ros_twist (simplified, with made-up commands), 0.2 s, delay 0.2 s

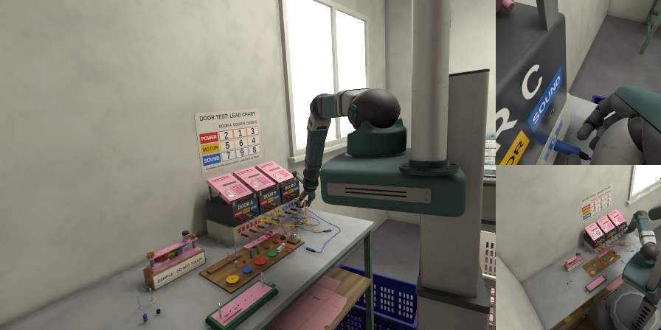R 508 -482 41, 54 21 -81, -20 -91 -36, 11, tips 17 28 106, 17 65 108, 6 44 73. Camera -75 733 527, 58 -79 -18, -81 -57 -10

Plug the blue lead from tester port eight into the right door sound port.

twist: {linear: {x: -0.107, y: 0.009, z: 0.062}, angular: {x: -0.02, y: 0.06, z: -0.03}}
gripper: {position: 0.011}
thumb: {thumb_x: 0.000, thumb_y: 0.000, thumb_z: 0.000}
index: {index_x: 0.000, index_y: 0.000, index_z: 0.000}
middle: {middle_x: 0.000, middle_y: 0.000, middle_z: 0.000}
